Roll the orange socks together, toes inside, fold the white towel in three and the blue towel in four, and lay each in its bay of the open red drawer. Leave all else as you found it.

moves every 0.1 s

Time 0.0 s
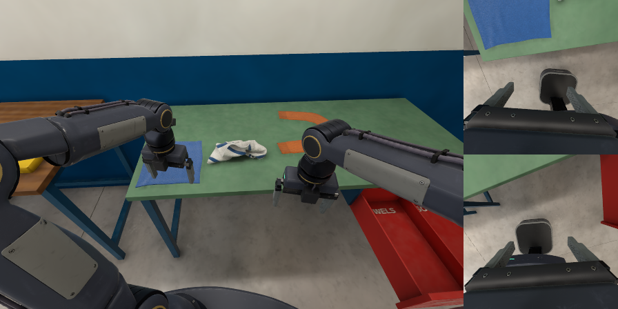C546 R544620317500600500599500484110e578535251 L454625344500600500599500484110e430537275

R500499499 L500499499
B503499499
R500500499 B509495498
B518490495
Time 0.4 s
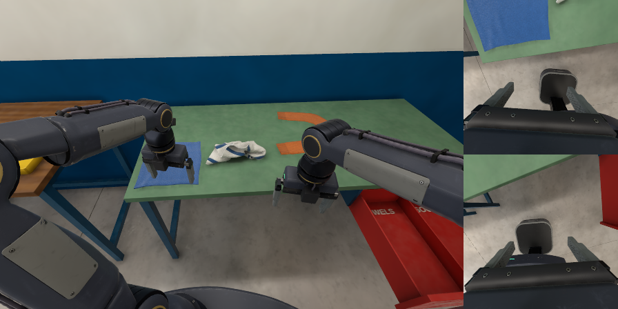C545 R544619317500600500599500484110e579535252 L455624344500600500599500484110e430537276

B528485492
B536481490
B543478489
B548474487
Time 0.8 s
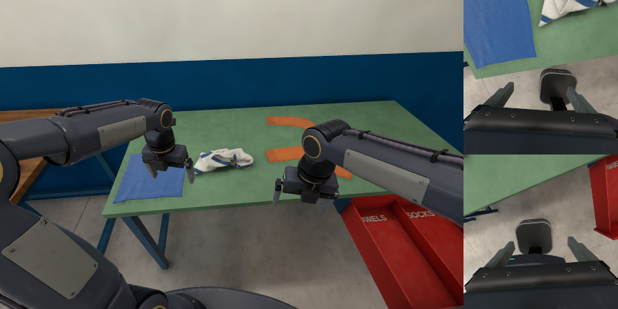C545 R544620317500600500599500484110e576535249 L455624344500600500599500484110e428537273

B553471486
B557470485
B559469484
B560468484
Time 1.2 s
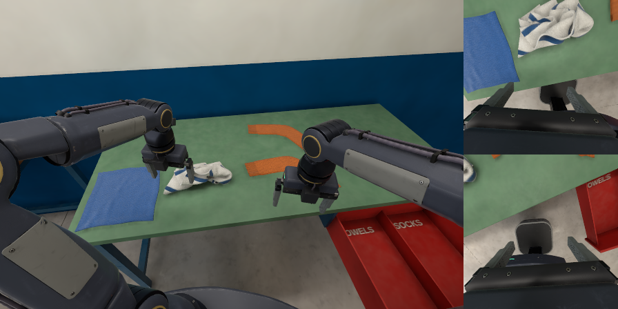C546 R544620317500600500599500484110e576535248 L454625344500600500599500484110e427537272

B559468484
B556470485
B550473486
B545476488
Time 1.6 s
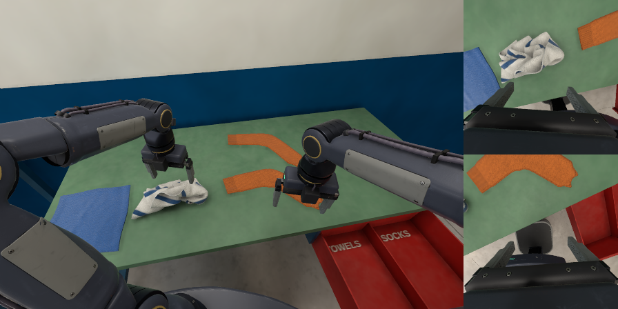C546 R544620316500600500599500484110e576535249 L454624344500600500599500484110e428537272

B539479490
B530485492
B522489494
B513493496
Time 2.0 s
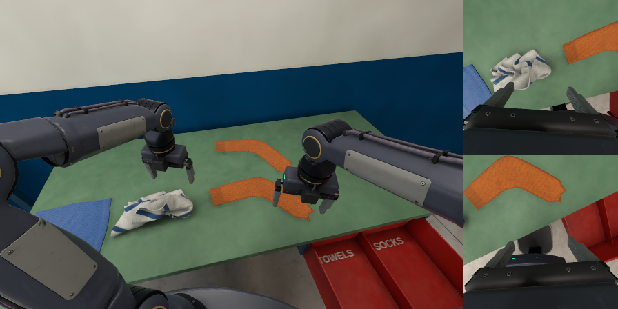C546 R544620316500600500599500484110e577535249 L454624343500600500599500484110e429537274

hold
hold
hold
hold
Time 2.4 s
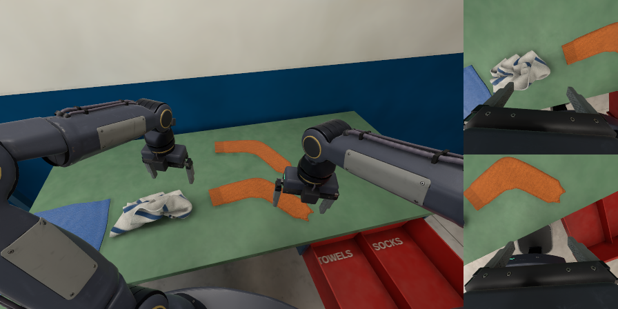C546 R544620317500600500599500484110e578535251 L454624344500600500599500484110e430537275

hold
hold
hold
R504507513500487500493 L505506515502499500493
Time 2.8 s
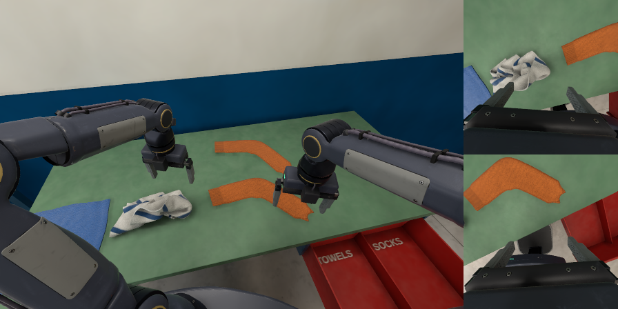C546 R544620317500600500599500486110e578535251 L455625345500600500599500484110e430537276

R507514527500474500487 L511512532504497500487
R509518534500468500500 L513516540505497500500
R509517533501468500480 L513515538505497500486
R509516530501469500500 L512514536505497499500
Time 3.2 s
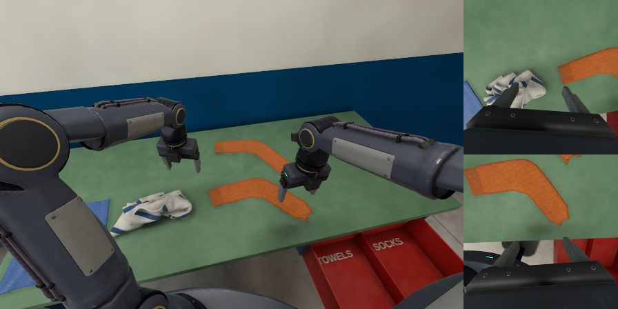C546 R548628331500600500595500532090e577538264 L460632361500600507599501489091e434540289

R509517531500468500494 L513514538505497499493
R509517532500468500500 L513514538505497500500
R508517532501469500493 L513514537506497500494
R508517532501469500500 L512514537506497500500
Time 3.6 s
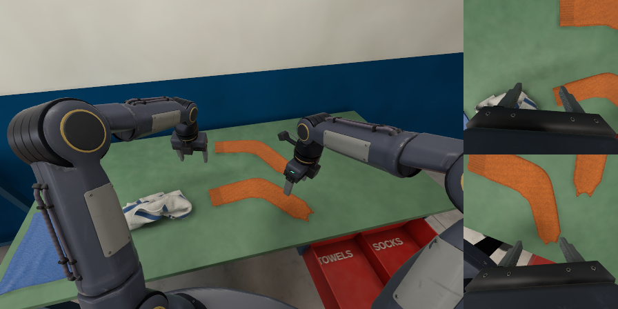C546 R551635346500600499569500572077e578544277 L465638378500599514600501493078e440546302

R509517532501469500493 L511514537505497500493
R509517532501469500500 L512514538505497500500
R508516531501469500494 L513514537506497499493
R508516531501469500500 L512514537505497499500
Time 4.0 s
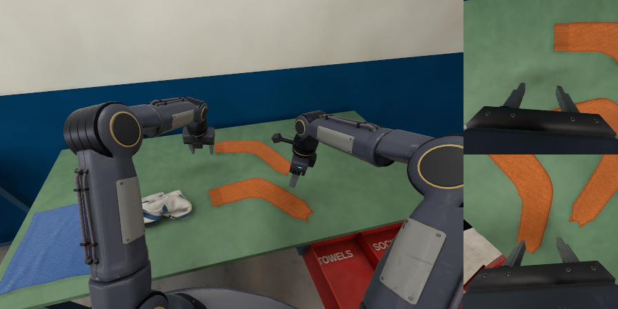C546 R555643360500600500529500596064e579553290 L471645395500598521600501498064e446554313

R509517532501468500493 L511514537505497500494
R508517532501469500500 L512514537505497500500
R508516531501469500494 L512514537506497500493
R509516531500469499500 L512514537506497500500
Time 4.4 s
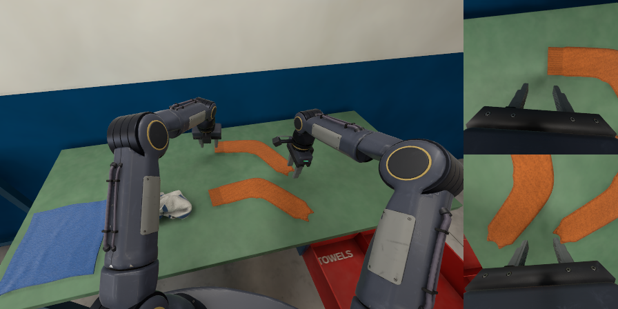C546 R559651374500600500481500598051e581566301 L476651412498596527600501503051e453566324

R508517532501469500493 L512513537505497499494
R508517532501469500500 L512514537505497499500
R508516529501471500500 L511513534505497500500
R505509517501482500500 L506507520
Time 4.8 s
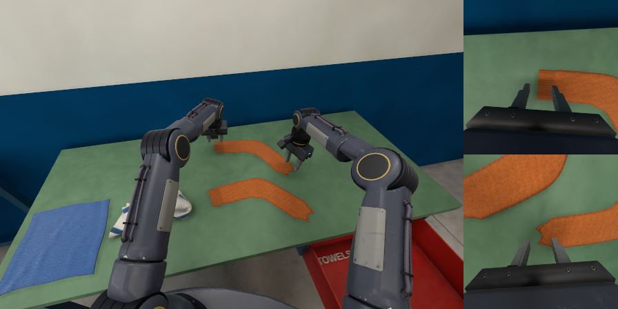C546 R562658387500600500442500581044e578581311 L481657427498594533600500507045e461582332

L502501506
hold
R499499498500500500500 L500499498501500500500
hold
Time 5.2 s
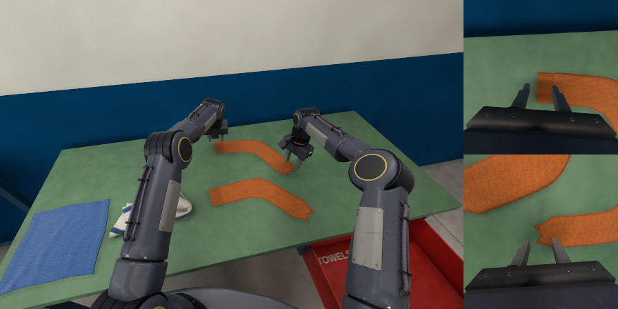C546 R562658388500600500440500580044e578582312 L481658428497594534600500507045e462585334

hold
hold
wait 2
L499498498
R500498498
